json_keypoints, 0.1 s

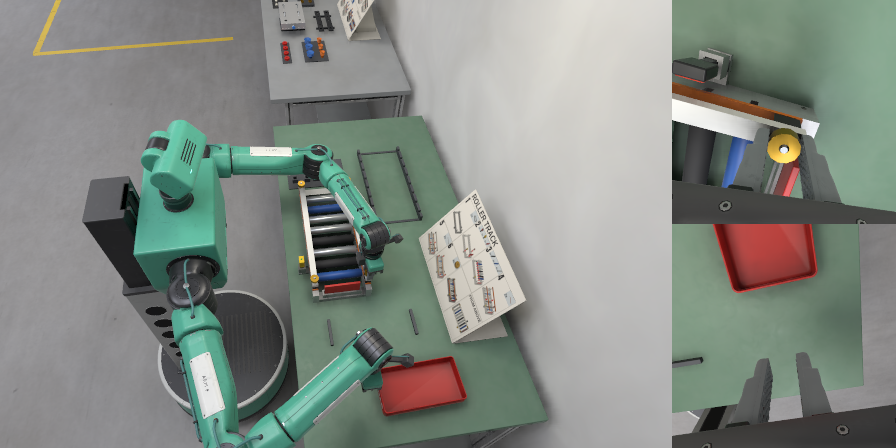R 488 -479 190, 0 0 -100, -2 -100 0, 22. L 588 -112 102, 0 0 -100, 9 -100 0, 27. Base. Camera 312 -827 1350, 13 59 -80, 98 -18 3
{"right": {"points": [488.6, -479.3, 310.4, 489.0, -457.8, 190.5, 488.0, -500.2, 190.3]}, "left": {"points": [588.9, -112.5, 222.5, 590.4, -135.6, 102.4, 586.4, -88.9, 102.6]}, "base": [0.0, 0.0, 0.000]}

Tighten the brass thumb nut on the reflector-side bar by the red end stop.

{"right": {"points": [488.6, -479.4, 310.4, 489.0, -457.9, 190.4, 488.0, -500.2, 190.3]}, "left": {"points": [589.2, -112.8, 222.5, 588.8, -122.4, 102.5, 588.3, -102.3, 102.6]}, "base": [0.0, -0.1, 0.000]}
